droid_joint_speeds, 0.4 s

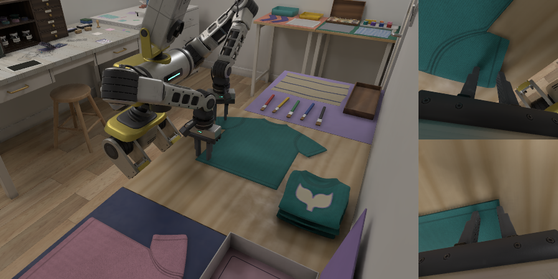R joints 128 38 -128 128 -73 64 -14, 333 -146 23, 0 0 -100, -100 0 0, 32. L joints 140 25 -132 141 -67 49 32, 256 114 23, 0 0 -100, -85 -53 0, 32. Torso joints 240. Base. Camera 780 -873 660, -42 72 -56, 86 51 1

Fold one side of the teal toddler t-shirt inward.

[-0.01, 0.00, 0.00, 0.00, -0.01, -0.01, 0.01, 0.71, -0.03, -0.02, -0.03, 0.00, -0.05, -0.03, 0.03, 0.71, 0.000, 0.000, 0.000, 0.000]
